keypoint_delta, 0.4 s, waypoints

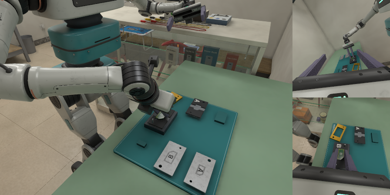R 53 407 473, 30 81 51, 86 0 -51, 25. L 158 188 774, -24 7 -97, -91 34 25, 128. Base. Camera 457, 0 59 81, 100 1 0

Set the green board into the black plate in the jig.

R500506500504499497496499502 L500500500
